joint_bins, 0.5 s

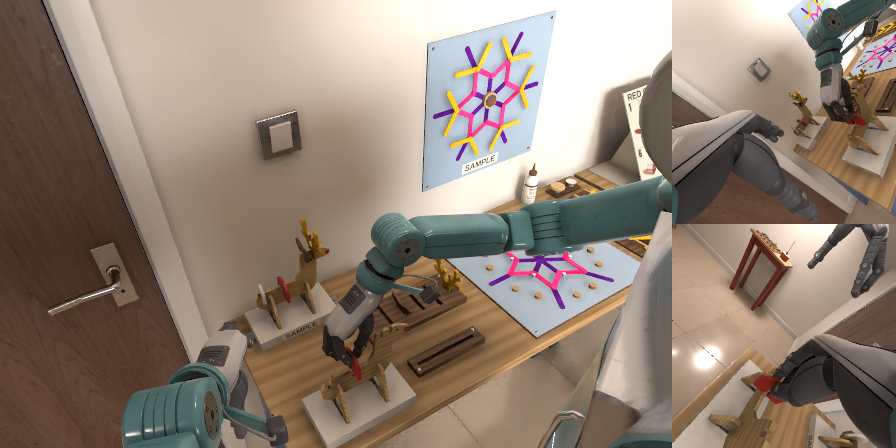R joints 49 18 -55 93 53 -69 -12, 465 0 160, 1 -2 -100, 40 92 -1, 2, tips 15 39 124, 22 56 126, 4 56 125. L joints 81 65 -85 111 88 -34 -6, 496 197 287, 17 -19 -97, -63 74 -26, 96, tips 15 12 123, 21 -106 124, 4 -106 125. Torso joints 384. Base. Camera 131 407 833, 52 -61 -60, -80 -60 -7

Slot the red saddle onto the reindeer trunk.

123 127 126 121 125 136 123 0 129 128 128 128 127 127 128 128 128 128 128 128 128 128 128 128 255 128 128 128 128 128 128 128 128 128 128 128 128 128
